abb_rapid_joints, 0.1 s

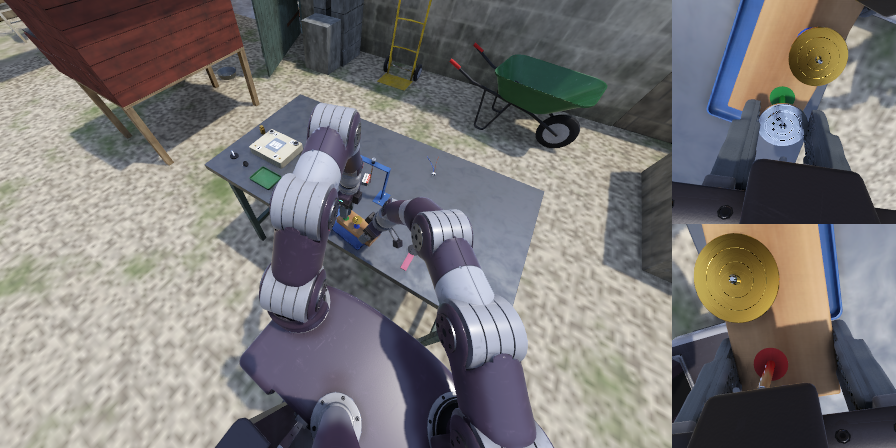R joints -43 69 10 63 27 26 -64, 439 224 935, 4 30 -95, 99 -11 0, 70. L joints 20 37 32 84 0 29 -102, 440 330 993, -3 -1 -100, -99 -14 3, 37. Torso joints 865. Base. Camera -1 45 1727, 43 32 -85, 61 -80 0
T_ROB_R: MoveAbsJ [-42.9,68.7,10.3,63.4,26.8,26.2,-64.1], vmax, fine, tool0;
T_ROB_R: g_MoveTo 69.7;
T_ROB_L: MoveAbsJ [20.2,36.6,31.7,84.3,-0.1,29.2,-102.1], vmax, fine, tool0;
T_ROB_L: g_MoveTo 36.9;
Set_torso [864.9];
Set_base [0.0,0.0,0.0];

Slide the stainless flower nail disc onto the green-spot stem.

T_ROB_R: MoveAbsJ [-42.8,68.3,10.6,63.7,27.9,25.9,-65.1], vmax, fine, tool0;
T_ROB_R: g_MoveTo 59.8;
T_ROB_L: MoveAbsJ [20.2,37.0,31.9,84.2,-0.2,28.8,-102.1], vmax, fine, tool0;
T_ROB_L: g_MoveTo 30.8;
Set_base [0.0,0.1,0.0];
